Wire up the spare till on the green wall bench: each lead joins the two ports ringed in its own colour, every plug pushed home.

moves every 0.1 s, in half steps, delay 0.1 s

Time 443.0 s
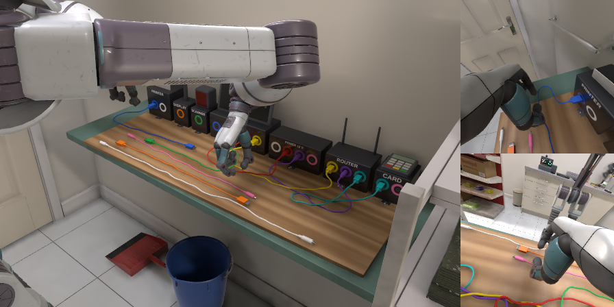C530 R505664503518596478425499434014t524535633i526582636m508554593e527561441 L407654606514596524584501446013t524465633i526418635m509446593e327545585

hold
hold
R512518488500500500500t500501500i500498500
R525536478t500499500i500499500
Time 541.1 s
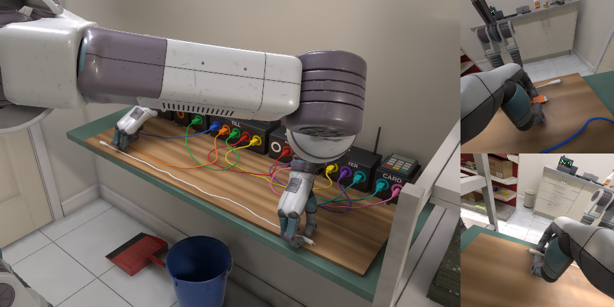C530 R545679450519596480430499428001t525542633i527571636m509555593e536561398 L409679571472595516550500587006t526464633i527429636m509446586e353566582

Rt499504500i500500499
Rt500503498i501496497 Lm500500496
Rt501513493i503487492m500500497
Rt503521488i505478487m500499496 Lm500499497
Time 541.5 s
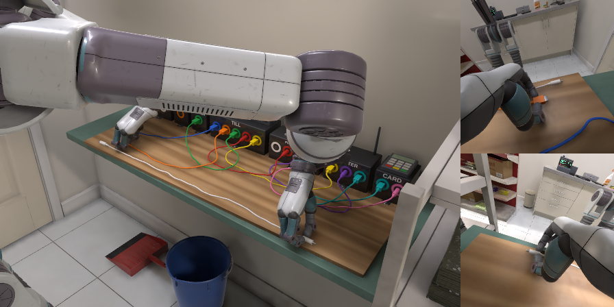C530 R545679450519596480430499428000t525544632i528569634m509555592e536561398 L409679571472595516550500587006t526463633i527429636m509446581e353566582

Rt503523487i504478486 L498508499
Rm500500496
Rt502519490i504482489m500500496 Lm500499499
Rt502515492i503485491m500500496
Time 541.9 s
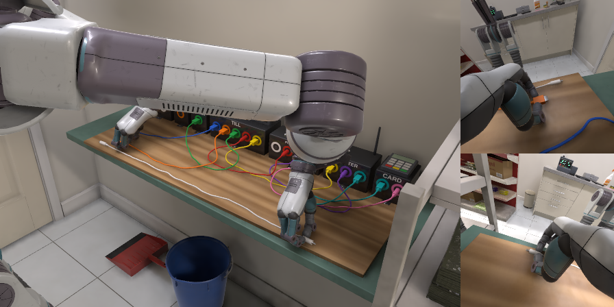C530 R545679450519596480430499428000t525544633i528568635m509554587e536561398 L409679571472595516550500587006t526463633i527429636m509445580e353566582

Rt501511495i502488494m500500496 L498502499
Rt501510495i502489494m500500496 L498486499500504500500
Rt501511495m500500496 L498466499500512500500
Rt502514493i503486492m500500496 L500450500500524500500t500482492i504520488m500500499
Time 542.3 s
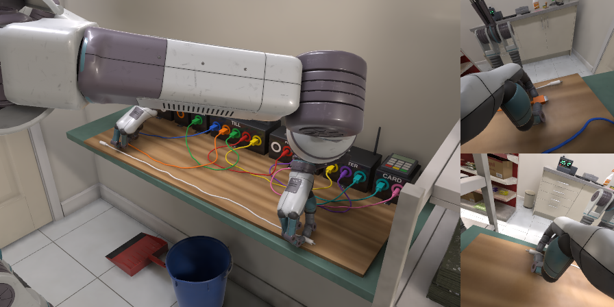C530 R545679450519596480430499428000t525544633i527569635m509554582e536561398 L409676571472595517553500585006t526463633i527429636m509444579e352564582

Rt501512494i502488493 L499448497499534502500t499486494i503516491m500499498
Rt501511495i502489494m500501498 L499452497499540502500t499490496i503513493
Rm500502499 L504454500499542502500
L512456507502540501500t499492496i502512493e522460499
